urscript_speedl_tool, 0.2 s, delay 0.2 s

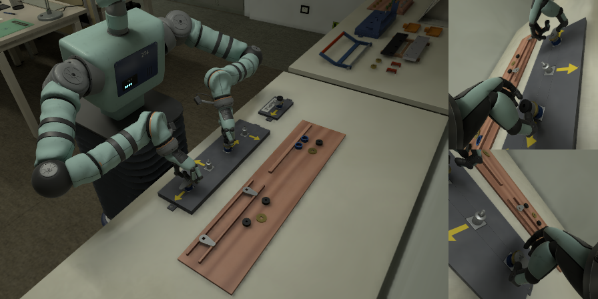R -143 755 750, -4 100 -1, 85 3 -52, 19, tips 14 17 91, 14 62 92, 5 37 62. L -23 748 921, 1 100 -2, -34 2 94, 19, tips 14 -17 91, 14 -62 91, 5 -36 61. Base. Camera 795, -3 65 76, 100 5 0

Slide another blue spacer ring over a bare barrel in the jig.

speedl(in_tool([-0.018, 0.140, -0.048, 0.02, 0.02, 0.52]), a=5) # right
rq_move(186) # right
set_thumb([0.000, -0.011, 0.000]) # right
set_index([0.001, 0.011, 0.000]) # right
set_middle([0.000, 0.000, 0.000]) # right
speedl(in_tool([-0.171, -0.029, -0.046, 0.00, 0.00, 0.34]), a=5) # left
rq_move(215) # left
set_thumb([0.009, -0.028, 0.000]) # left
set_index([0.006, 0.028, 0.001]) # left
set_middle([0.000, 0.000, 0.000]) # left
set_base([0.000, 0.000, 0.00])
